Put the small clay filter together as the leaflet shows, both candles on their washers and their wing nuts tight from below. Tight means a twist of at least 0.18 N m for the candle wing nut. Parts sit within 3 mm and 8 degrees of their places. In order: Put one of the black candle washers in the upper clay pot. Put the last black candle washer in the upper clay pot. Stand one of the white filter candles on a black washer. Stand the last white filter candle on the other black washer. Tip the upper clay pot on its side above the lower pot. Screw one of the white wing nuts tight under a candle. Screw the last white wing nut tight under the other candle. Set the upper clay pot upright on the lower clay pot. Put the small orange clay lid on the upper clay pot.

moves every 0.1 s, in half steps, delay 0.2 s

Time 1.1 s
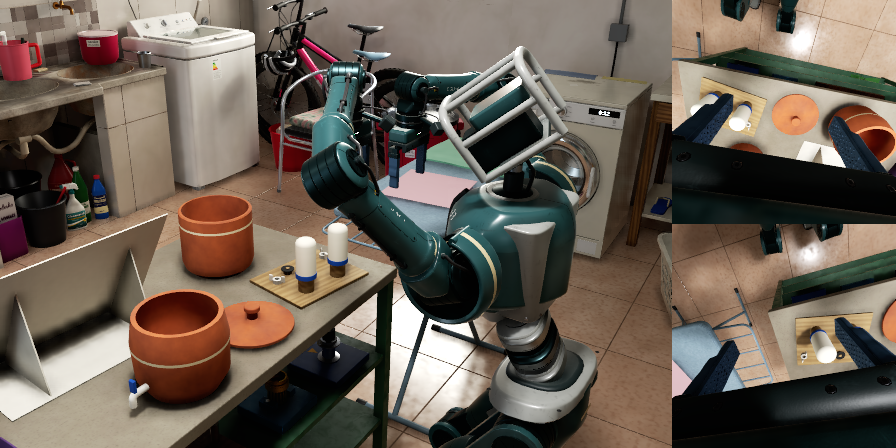C524 R541643637499600500441500419110e601602679 L503624575500600501442501419110e498591504

hold
R500494500 L500494500
R500482500e500482500 L500482500e500482500
R500466500e500464500 L500466500e500464500
R500452500e500454500 L500452500e500454500
R500450500e500456498 L500450500e500456502
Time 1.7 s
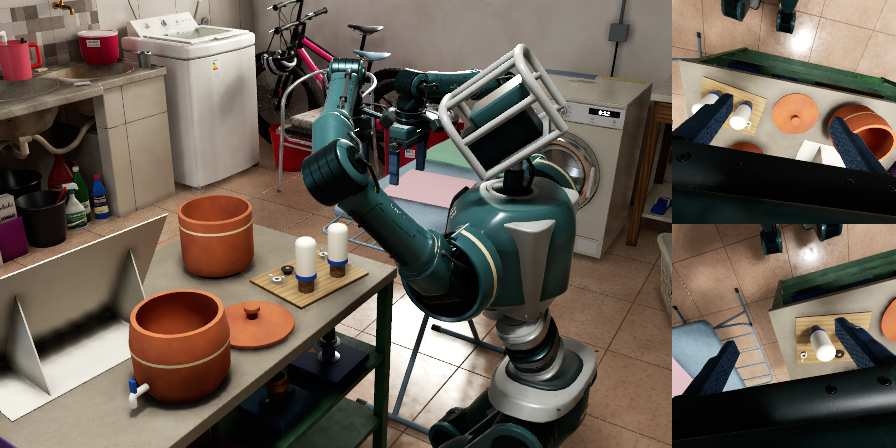C524 R541640637500600500441500419110e602601679 L503622575500600501441500419110e498590504

R500452500e500458498 L500452500e500458502
R500458500e500458500 L500458500e500458500
R500464500e500458502 L500464500e500458498
R500474500e500464502 L500474500e497464497
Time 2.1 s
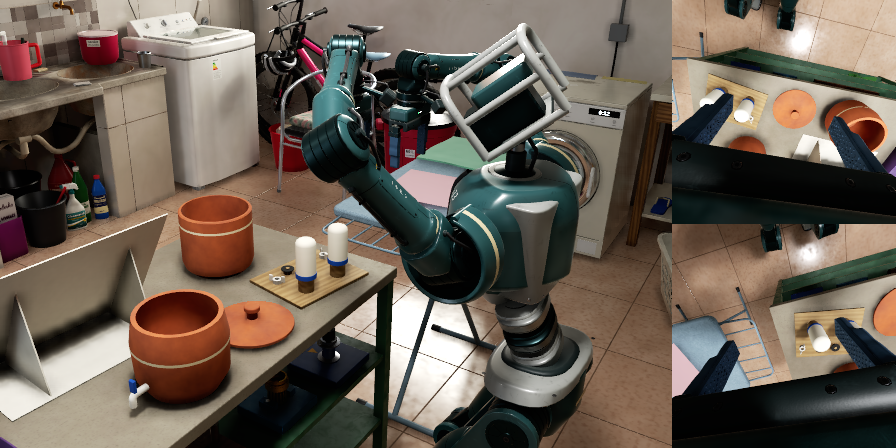C524 R541628637499600500441500419110e601589679 L503610575500600501442500419110e498578504

hold
hold
hold
hold
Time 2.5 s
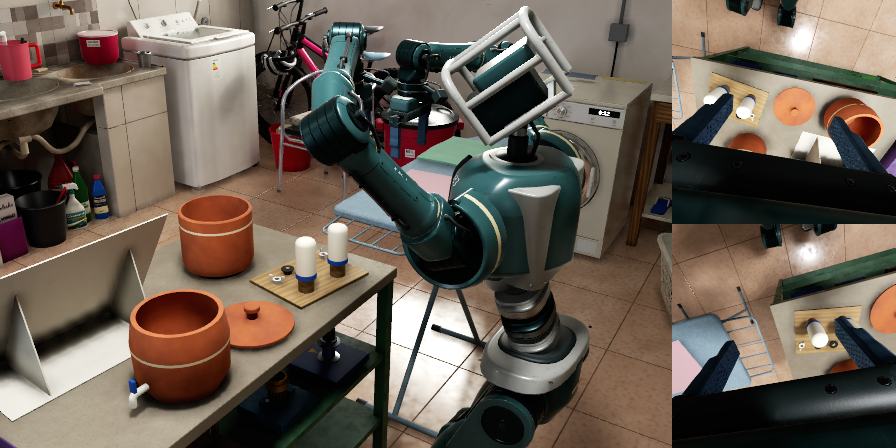C524 R541625637500600500441500419110e601584679 L503607575500600501442501419110e497574504

hold
B500500499
B500502492
B501505482
B502507470
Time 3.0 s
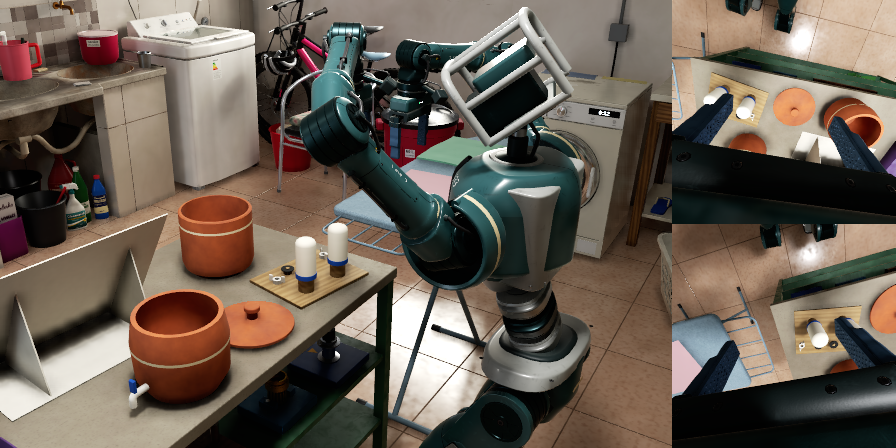C524 R541625637499600500440500420110e602584679 L503607575500600501441500419110e497574505

B502510459
B503513448
B503515440
B504516433
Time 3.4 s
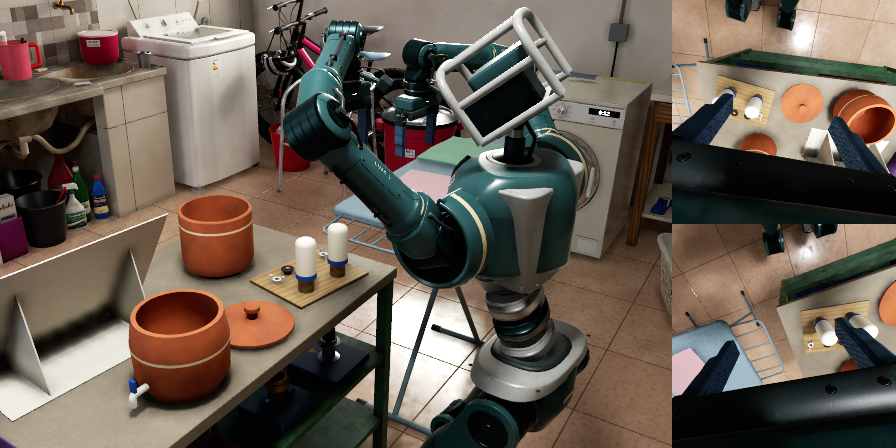C524 R547625640499600500431500427110e612584674 L502607583500600501432500427110e488574513

B504517427
B505519422
B505519420
B505519420
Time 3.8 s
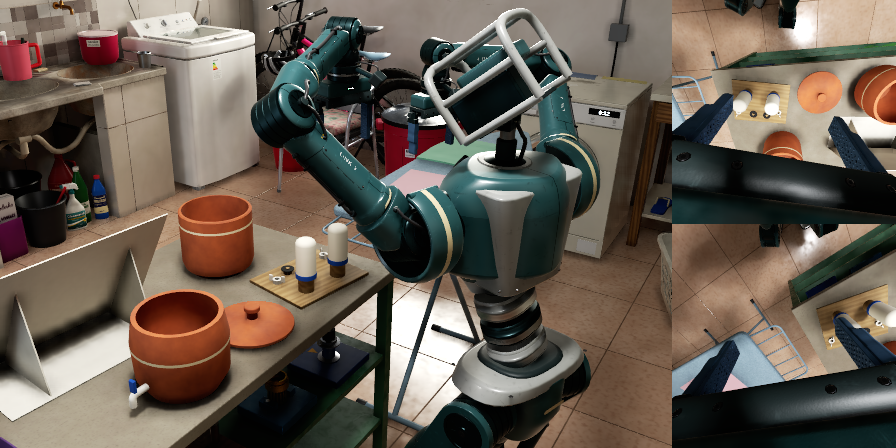C524 R558625642499600500418500443110e629584662 L502607596500600501418500443110e473574531

B504519422
B504518425
B504517430
B504515437
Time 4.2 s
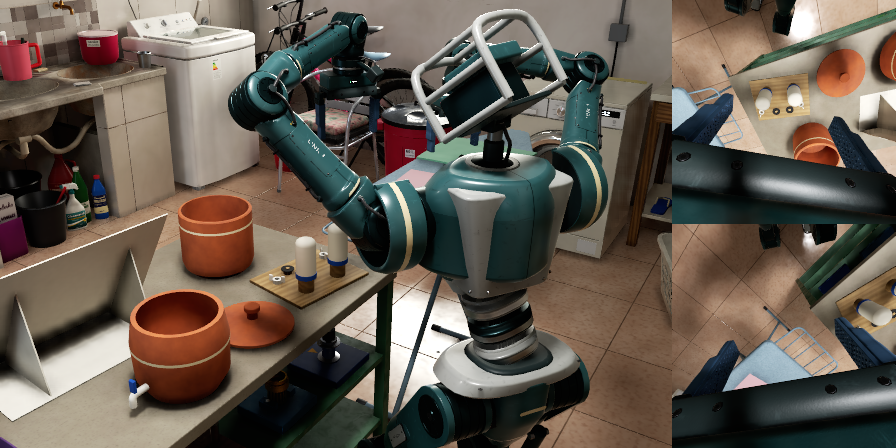C524 R571625643499600500407500464110e644584645 L505607611500600501407500463110e462574554

B503513444
B502511454
B502509465
B501506476
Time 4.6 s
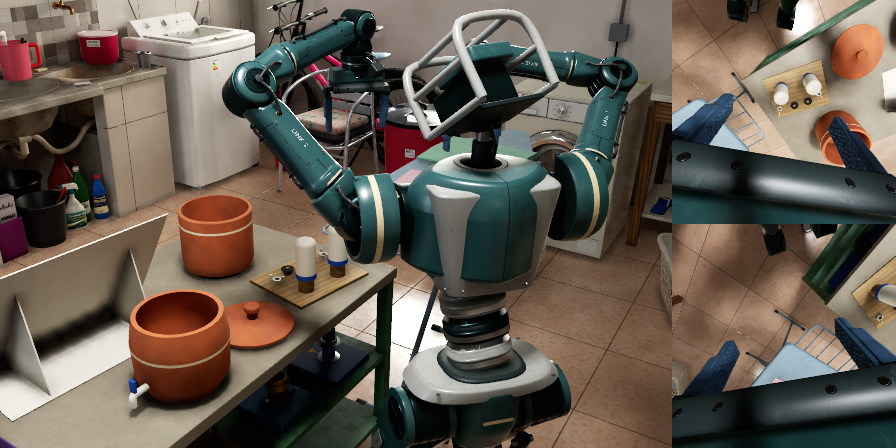C524 R580625641500600500402500480110e653584631 L510607621500600500402500479110e458574572

B501503488
hold
hold
hold
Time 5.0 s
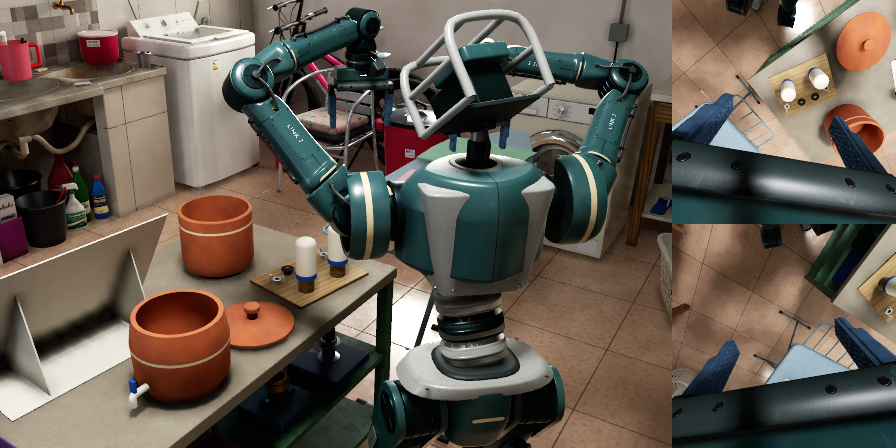C524 R582625640500600500401500485110e654584627 L511607623500600501401500484110e457574577

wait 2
L501502504502500500500
L500504510504500499500
L500508518508500498500
L500510529512500497500
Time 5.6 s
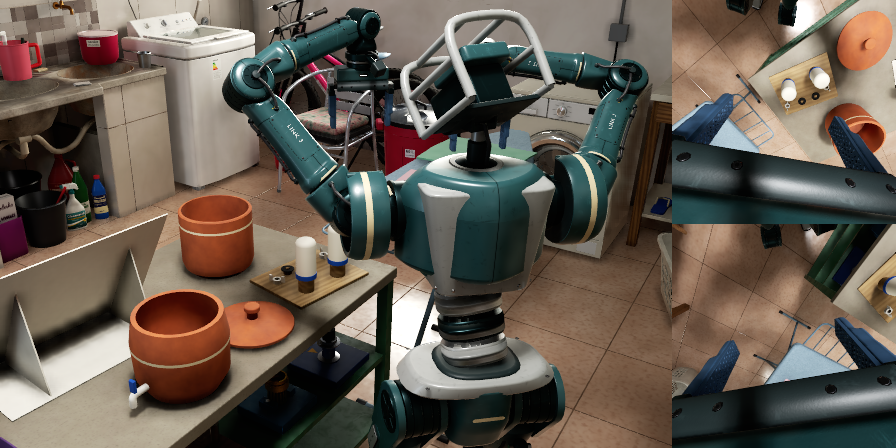C524 R582625641500600500401500485110e654584627 L511607624501600502401501484110e457574577

L500512537518502496500
L502514547521502495500
L502516557526504496500
L502516565530506496500
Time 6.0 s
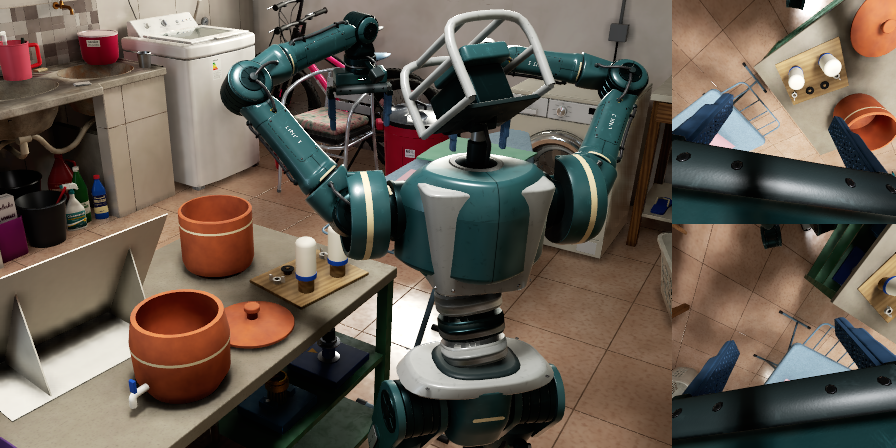C524 R582625640500600500401500485110e654584627 L512610632503599514401505485110e455576578

L503514571534506495500
L505510577539508493500
L505504581544512494500
L508498582546516496500
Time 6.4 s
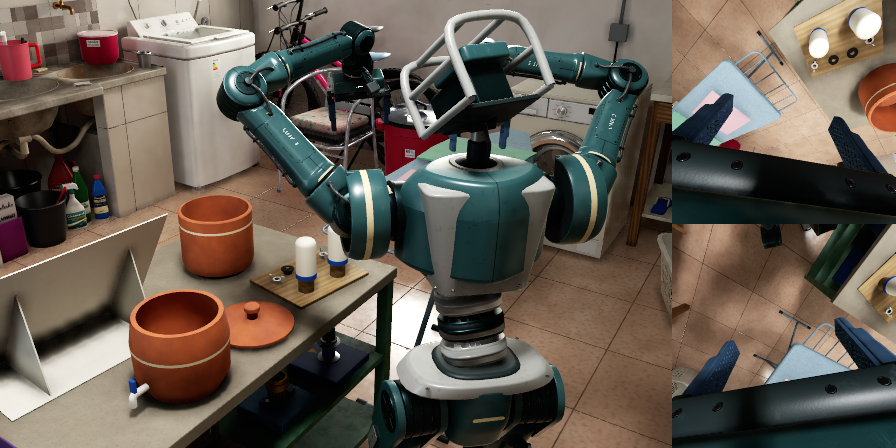C524 R582625641500600500401500485110e654584627 L512613645507594533401511490110e454578580

L512494583550520495500
L517486578554522496500
L522478573557526498500
L528470561557532500500
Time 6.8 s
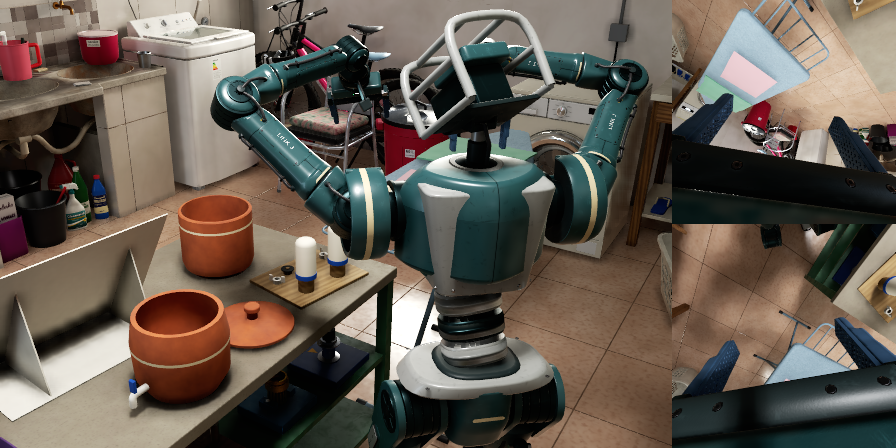C524 R582625641500600500401500485110e654584627 L515611664518573566402515510110e449585583

L534460550562536501500
L537448537566538504500
L538436522570540509500
L537426510574542519500
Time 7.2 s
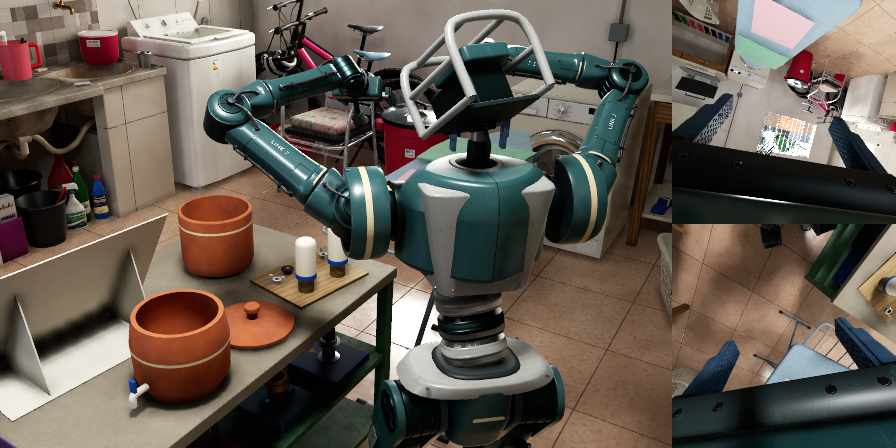C524 R582625641500600500401500485110e654584627 L521603676536540585407502538110e444593584

L533418499577540526500e485524495
L528418486581538533500e488516492
L527428472582538539500e488518492
L526446459582538546500e488518492
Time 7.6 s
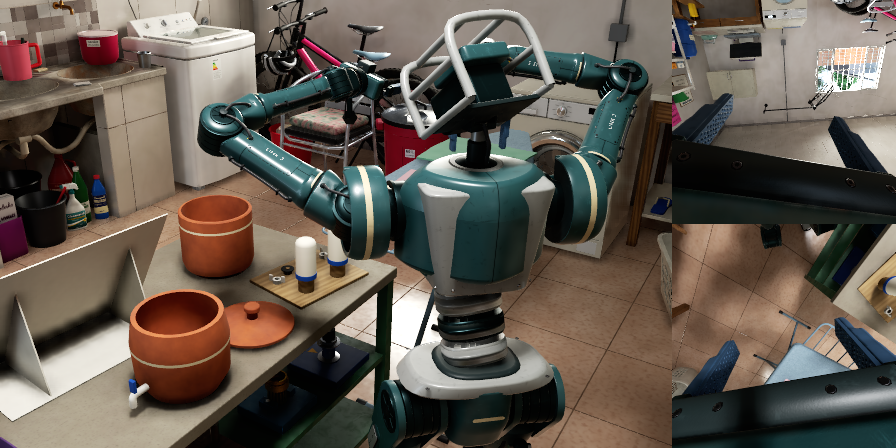C524 R582625641500600500401500485110e654584627 L528586676557501582425459552110e441598583

L524468452579536550500
L523494446576534557500
L518520443572534558500e490516492
L512546444567534563500e490520494
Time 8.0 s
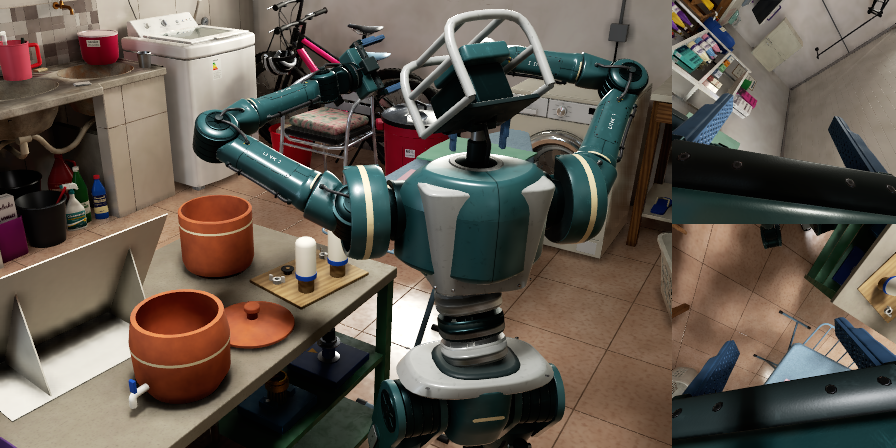C524 R582625641500600500401500485110e654584627 L534579666580485559463412528110e439600581

L501570449562534566500
L488588456556534568500
L475598462550532569500e492512493
L461608472544530570500e492514493
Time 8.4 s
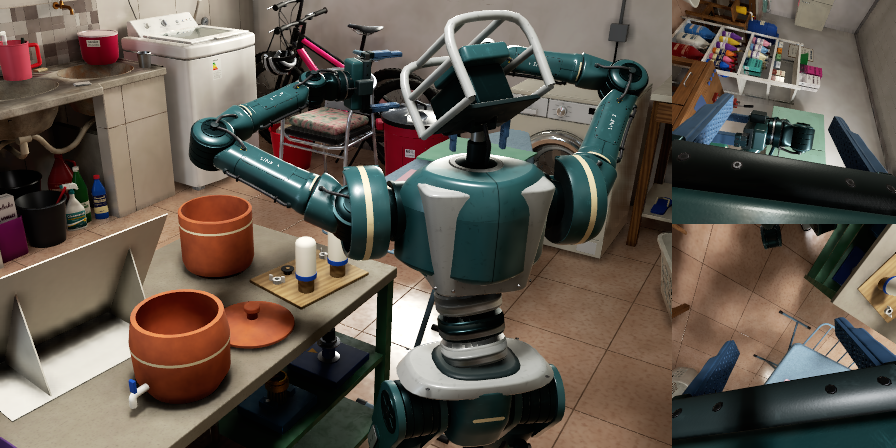C524 R582625641500600500401500485110e654584627 L534593655594506534512402486110e437604579

L444614479536530570500e494510493
L431614484530528569500e494510493
L418608489523526569500e494510493
L410598491517522566500e497506495
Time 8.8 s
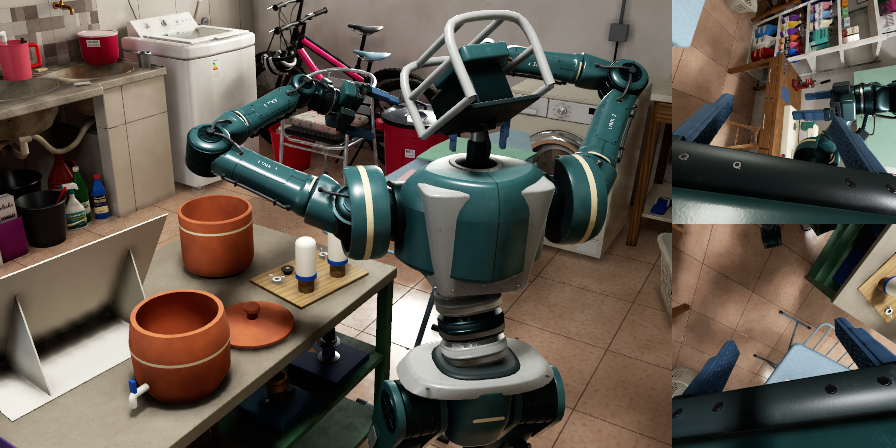C524 R582625641500600500401500485110e654584627 L523616650586546523551427454110e436607578

L402592493512520565500e497508495
L398578494507518560500e497506497
L398566494504516554500e497508497
L402554493501512551500e497506497
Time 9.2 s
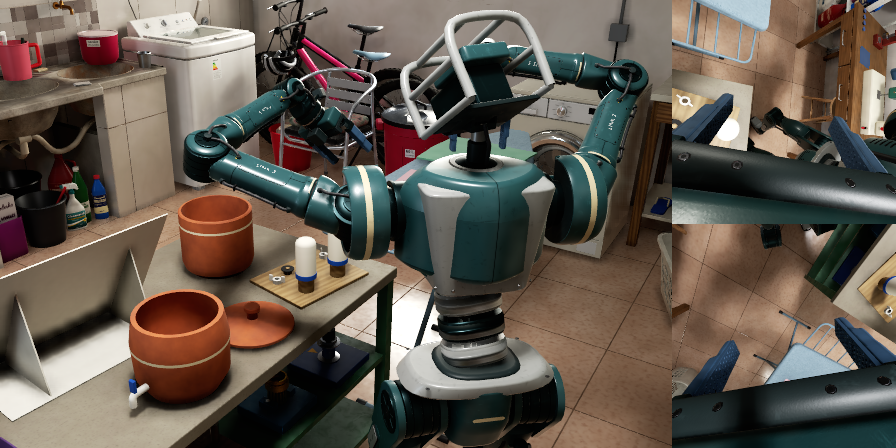C524 R582625641500600500401500485110e654584627 L503636649559578518569462439110e434609576

L406544492498510548500
L414534490495508542500
L424526488494506536500
L434518490494504530500
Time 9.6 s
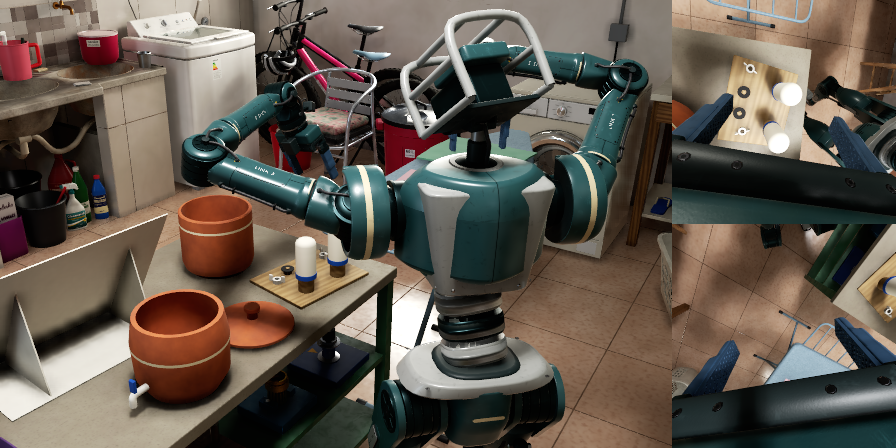C524 R582625640500600500401500485110e654584627 L483646647530594513573486433110e434610575

L444514490495504526500
L453510492495502522500
L466506493495502515500
L479502496498500511500
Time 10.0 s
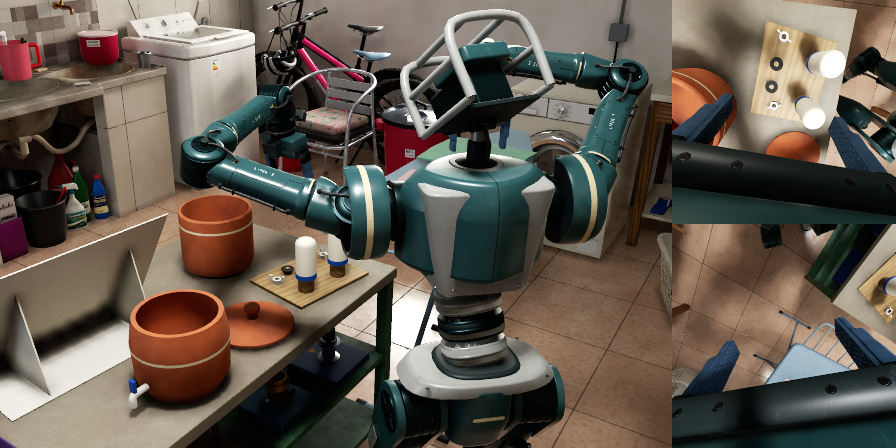C524 R582625640500600500401500485110e654584627 L470650645512599509573497432110e433610574

L491502498499500504500
hold
L500500500
hold
